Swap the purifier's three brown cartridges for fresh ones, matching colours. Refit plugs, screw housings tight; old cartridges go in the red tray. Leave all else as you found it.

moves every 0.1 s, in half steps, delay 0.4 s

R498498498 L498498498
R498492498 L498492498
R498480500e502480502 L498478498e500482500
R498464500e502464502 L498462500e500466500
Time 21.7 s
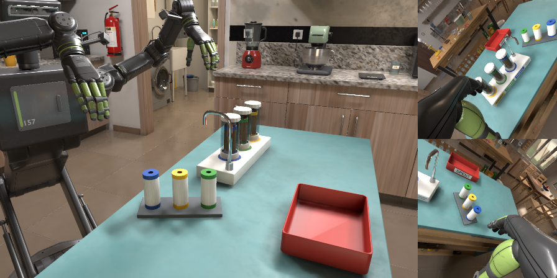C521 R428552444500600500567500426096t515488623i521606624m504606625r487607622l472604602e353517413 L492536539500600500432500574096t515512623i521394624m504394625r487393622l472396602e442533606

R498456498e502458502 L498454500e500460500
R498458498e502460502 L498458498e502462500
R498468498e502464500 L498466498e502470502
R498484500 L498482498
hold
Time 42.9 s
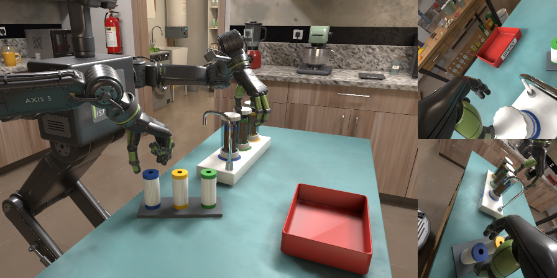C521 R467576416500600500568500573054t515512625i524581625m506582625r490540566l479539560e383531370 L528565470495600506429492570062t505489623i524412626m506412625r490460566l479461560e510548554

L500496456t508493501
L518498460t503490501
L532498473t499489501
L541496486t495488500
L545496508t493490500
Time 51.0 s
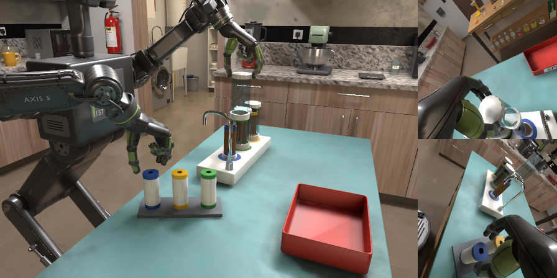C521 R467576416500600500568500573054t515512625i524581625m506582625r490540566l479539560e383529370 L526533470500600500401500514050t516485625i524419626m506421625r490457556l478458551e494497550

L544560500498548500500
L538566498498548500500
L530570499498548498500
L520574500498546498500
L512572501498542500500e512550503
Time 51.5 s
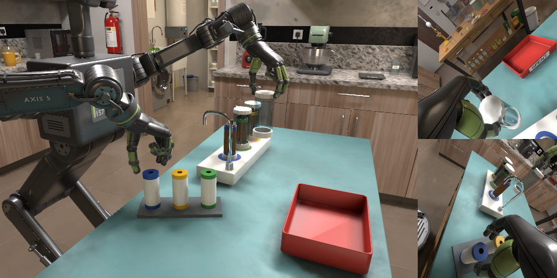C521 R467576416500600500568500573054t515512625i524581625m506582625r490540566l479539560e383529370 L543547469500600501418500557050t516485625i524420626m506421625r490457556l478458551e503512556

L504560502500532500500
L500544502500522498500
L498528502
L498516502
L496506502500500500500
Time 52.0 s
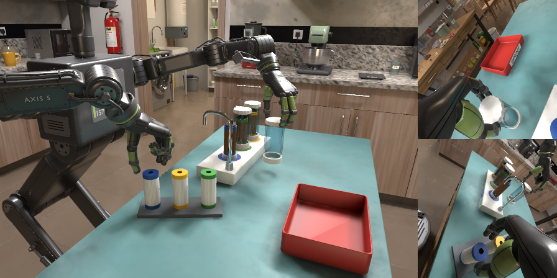C521 R467576416500600500568500573054t515512625i524581625m506582625r490540566l479539560e383529370 L550567468500600500450500586050t516485625i524420626m506421625r490457556l478458551e508528558

hold
L498502502
hold
R500500502t500507500i500495500m500495500 Lt501483497i499508499m500508498
R500506502 Lt500494500i500503500m500503500
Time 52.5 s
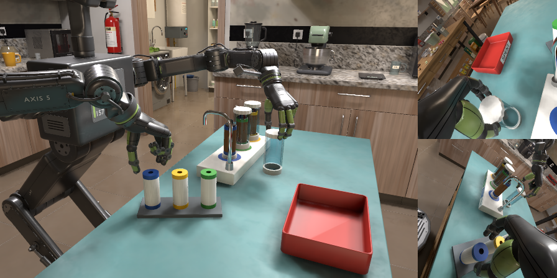C521 R467576416500600500568500573054t515512625i524581625m506582625r490540566l479539560e383529370 L550575468500600500458500591050t516485624i524419626m506420625r490457556l478458551e508533559

R502512500i500495500m500495500 L498500502t500501500i500499500m500499500
R502518500t500505500i500495500m500495500 Lt500503500i500497500m500497500
R500520502t500504500i500495500m500495500 Lt500505500i500495500m500495500
R500518502t500504500i500495500m500495500 L498498502t500507500i500493500m500493500r500502504l501502502
R498514502t500505500i500495500m500495500 L498492502t500505500i500497500m500496500r500501504l500501503
R498508502t500505500i500495500m500495500 L498478502m500499500r500502507l501502505
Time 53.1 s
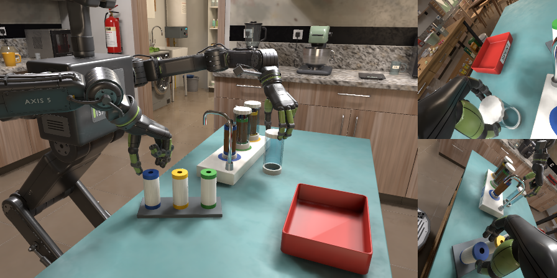C521 R468577416500600500568500573043t515518625i524576626m506577625r490540566l479539560e383530370 L550575468500600500458500591052t516486625i524419626m506420626r490457556l478458551e509533559

Rt500501500i500499500m500499500 L494462503500502500500t499500500i499502500l500501503
Rt501506498i500498499m500498499 L468452505500512500500r500500503
Rt501512497i499496498m500496498r500500497l500500497 L439450510500522500500r500500502l500500502
Rt501515497i499494499m500494498l501500497 L415454514500528500500r500500502e491480531
R498496502t501513497i499493499r500500497 L405460515500532500500e489482533
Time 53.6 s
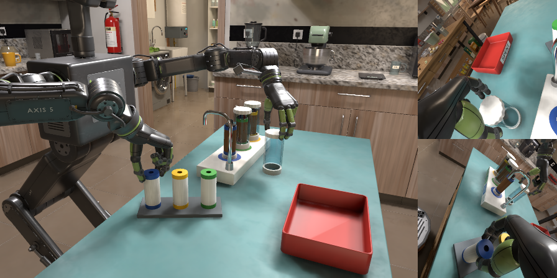C521 R468582416500600500568500573032t515522625i524570626m506570626r490540566l479539560e383531369 L550573468500600500458500591065t516493625i524413626m506413625r490459560l478460554e508532559

R498484502r500500497l501501498 L405464515500534500500r500500502l500500502e491488529
R500470502l501500498 L413468514500532502500r500500501
R500456502r500500497l500500498 L433474510500524502500
R500450502r500500497l500500498 L457486508500514502500
R500454502 L478492504500508502500
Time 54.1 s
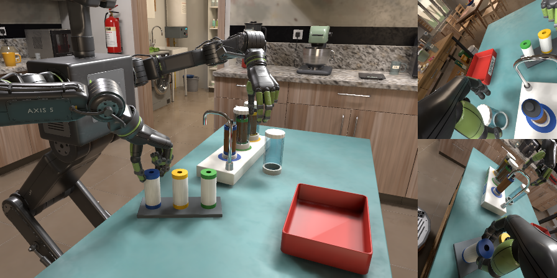C521 R468582416500600500568500573031t515524624i524570626m506570625r490540563l479539557e383531369 L533561470501600500478500598064t515493625i523414626m506414625r490460565l478460558e506527565

R498466502r500501497l500501498
R498480502
hold
Rr500501499l500501499
hold
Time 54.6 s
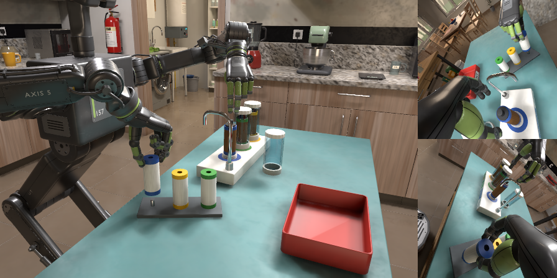C521 R468572416500600500568500573031t515524624i524570626m506570625r490540559l479540554e384529370 L518556472500600500497500600064t515493625i523414626m506414625r490460566l478460559e505526568

Lt500496500i500504500m500505500
Rr499501499l500501499 L498502502
L496506500t500496500i500504500m500505500
L498512500t500496500i500504500m500505500
L498514502t500496500i500504500m500505500
L498518502t500496500i500505500m500505500
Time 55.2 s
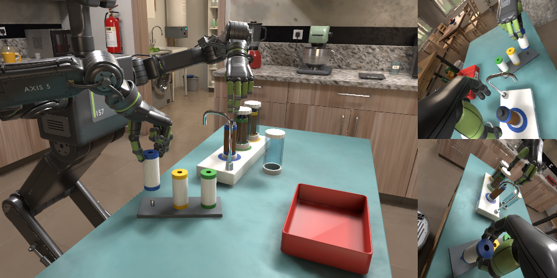C521 R468569416500600500568500573031t515524624i524570626m506570625r490542557l478541552e384528370 L518556472500600500497500600060t515491625i523416626m506416626r490460566l478460559e505526568

L498520500t500496500i500505500m500505500
L498520500t500496500i500506500m500505500
L498518502t500496500i500506500m500505500
L498518502t500495500i500506500m500505500
L498516502t500495500i500506500m500505500
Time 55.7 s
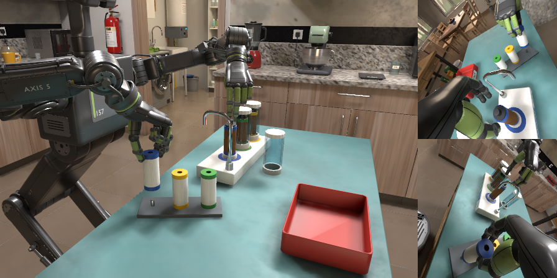C521 R468569416500600500568500573031t515524624i524570626m506570625r490542556l478542551e384528370 L518561472500600500497500600047t515485625i523423626m506424626r490460566l478460559e506528569

L498512502t500495500i500506500m500506500
L500508502t500495500i500506500m500506500
L500504502t500495500i500506500m500506500e498494502
Lt500494500i500506500m500506500e498494502
Lt500494500i500506500m500506500
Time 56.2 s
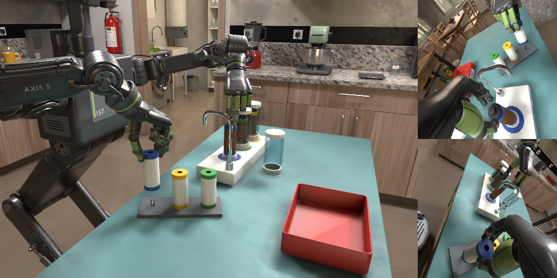C521 R468569416500600500568500573031t515524624i524570626m506570625r490542556l478542551e384528370 L518566472500600500497500600032t515479625i523432626m506432626r490460566l478460559e506531569

Lt500494500i500507500m500506500
Lt500494500i500507500m500506500
L498500502t500494500i500507500m500506500
Lt500498499i500503499m500503499
L498502502t500494498i499505498m500502498r500500499l501500500
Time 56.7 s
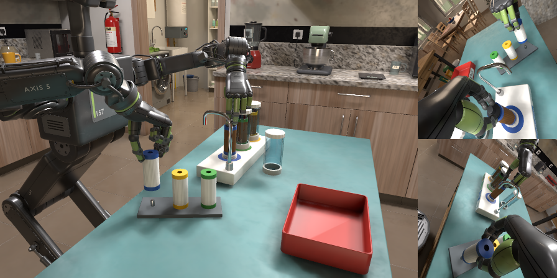C521 R468569416500600500568500573031t515524624i524570626m506570625r490542556l478542551e384528370 L518567472500600500497500600014t515471625i523441626m506441626r490460566l478460559e506531569

Lt501489496i498507496m500503497r500500497l501500498
R500498504 L498502502t502487496i499504497
R504492518500502500500 Lt502486496i499505497r500500497l501500497
R510484537500506500500e521476506 Li498507497m500504498r500500497
R518472565500512500500e535458511 Lt502487496i498508497r500500497l500500498
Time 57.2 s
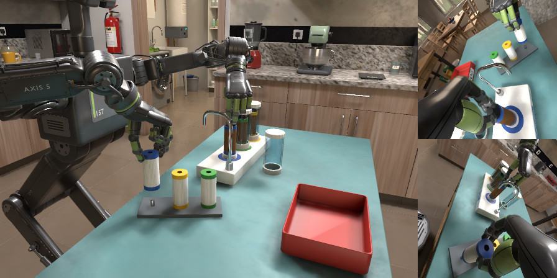C521 R468569416500600500568500573031t515524624i524570626m506570625r490542556l478542551e384528370 L518567472500600500497500600007t514469625i524447626m506447625r490460566l479460559e506531569

R524464584500516500500e550448517 L500500504r500500497l500500498
R525460596500516500500e559438525 L500484502r500500497l500500498
R526460600500516500500e564432534 L498464502l500499498
R528458602500518498500e565426546 L498434502t502491498i498506498m500503499r500499497l500499498
R528460600500518498500e564426556 L498412504l500499498
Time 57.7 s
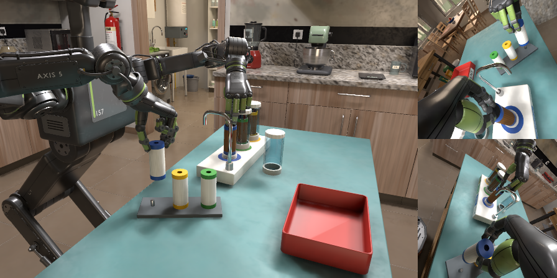C521 R471565426500600500573500569031t515524624i524570626m506570625r490542556l478542551e388523371 L518567472500600500497500600006t515467624i524445626m506446625r490460561l479460555e506531569

R533458595500518498500e565428566 L503398510t502490497i498507497l500499498
R545456588500520500500e565432572 L512398519t502488496i498508497m500504498r499499499
R560456581502520500500e566442578 L528408536t502487496i498509497m499505498l500499499
R575458567502520498500e564458578 L539422552r499498499
R587460550500518498500e563474572 L550442565
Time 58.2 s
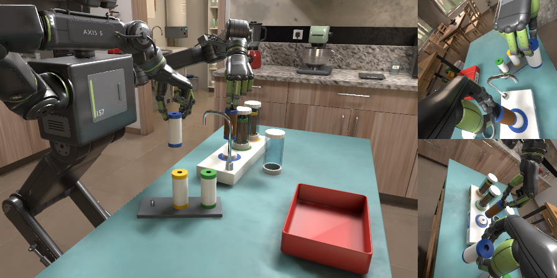C521 R479555453500600499583501556031t515524624i524570626m506570625r490542556l478542551e405504382 L518552472500600500497500600007t515467624i524445626m506446625r491459557l479459552e505525568

R592462533500516498500e563488566 L555456571
R594466517500514498500e558500557 L557468571500500498500
R587470506500512498500 L550474565
R566478500500510500500 L537480549
R542486498502506498500 L521486530500500500500
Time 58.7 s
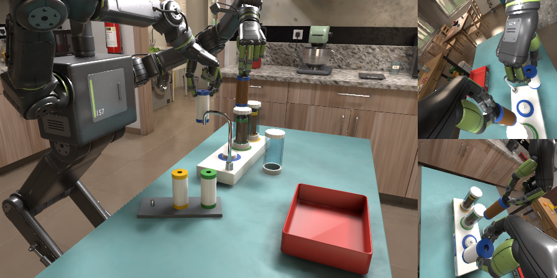C521 R499544471499600500591501541031t515524624i524570626m506570625r490542556l478542551e424490403 L529531485499600500497500600006t515466624i525445626m506446625r490457556l478458551e502518569

R518490496502504498500 L507492513
hold
Rt500512498i499492498r500501500 L496496498
hold
Lt503487496i497510496m500503498
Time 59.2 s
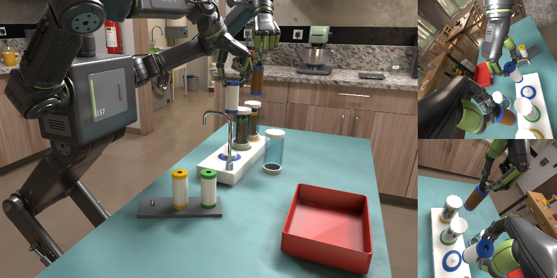C521 R518538473500600500595500532031t515524624i524570626m506570625r490542556l478542551e436492415 L540527499500600500497500600006t515466624i525445626m506446625r490457556l478458551e501517572

hold
R498500498 L496498496
R496500496 L495498494
hold
hold
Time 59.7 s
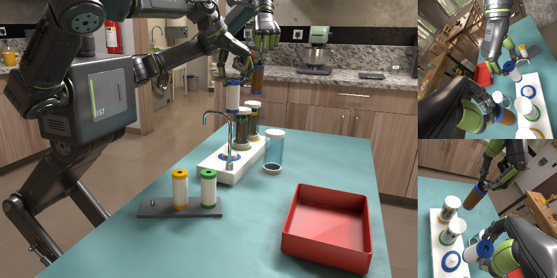C521 R518538473500600500595500532031t514524625i524569625m506569625r490543556l478542551e437492415 L540526499500600500497500600006t515466624i524445626m506446625r490457556l478458551e501517572

hold
R494516503
R492536505
R490558505e506506499
R492574505e508508501
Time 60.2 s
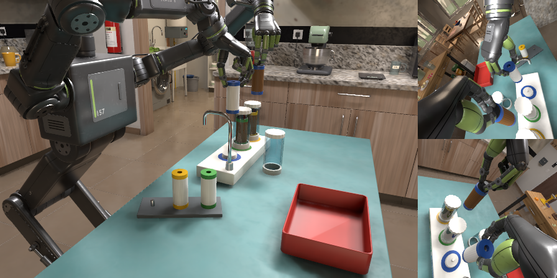C521 R518538472500600500595500532031t514524625i524569625m506569625r490543556l478542551e436492415 L540526499500600500497500600006t515466624i524445626m506446625r490457556l478458551e502517571

R494582503e514514501
R496580500e518518500
R496566498t502513497i499493498
R496544498
R496520498e510514495
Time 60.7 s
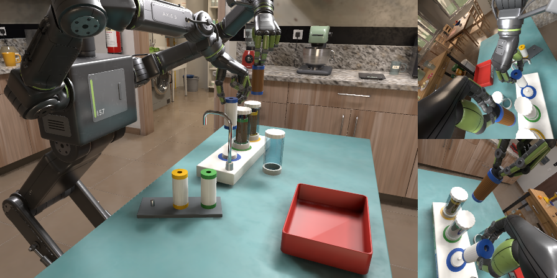C521 R517553474500600500595500532031t514524625i524569625m506569625r490543556l478542551e438493414 L540527499500600500497500600006t515466624i524445626m506446625r490457556l478458551e502517571

hold
hold
Lm501502499
hold
hold
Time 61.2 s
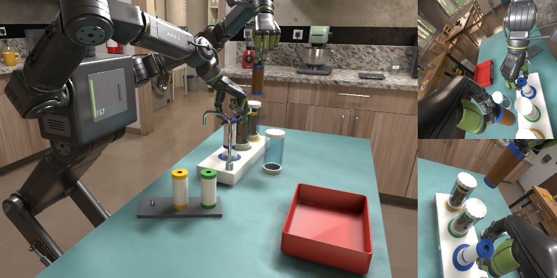C521 R517567474500600500595500532030t515524625i524569625m506569625r490543556l478542551e441497414 L540526499500600500497500600006t515466624i524445626m506446625r490457556l478458551e502517572

hold
R498498498
R498500496
hold
R498500498
R498502500
R496506500
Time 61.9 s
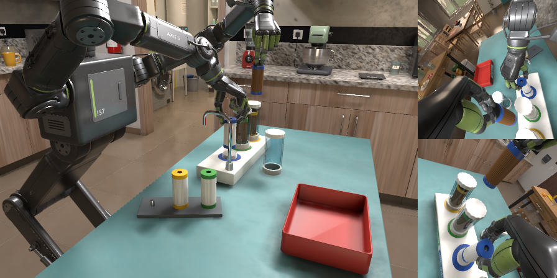C521 R517566474500600500595500532030t515524625i524569625m506569625r490543556l478542551e441497414 L540526499500600500497500600006t516466624i524445626m507446625r490457556l478458551e502517572

R496508500
R496508498
R498508498e508512495
R498508498e509518493
R498508500e509518493
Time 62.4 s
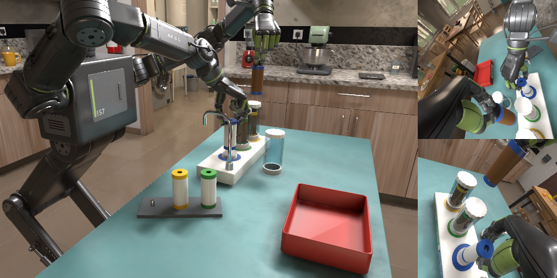C521 R517568474500600500595500532030t515524625i524569625m506569625r490543556l478542551e441498414 L540526499500600500497500600006t516466624i524445626m507446625r490457556l478458551e502517572

R496508500e508514495
R496508498 Li497511495m499503499
hold
R498502498
R498498498
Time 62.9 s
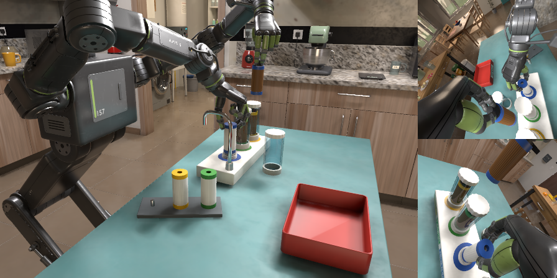C521 R517571474500600500595500532030t515524625i524569625m506569625r490543556l478542551e443501412 L540527499500600500497500600006t516466624i524445626m507446625r490457556l478458551e502517571

hold
hold
hold
hold
hold
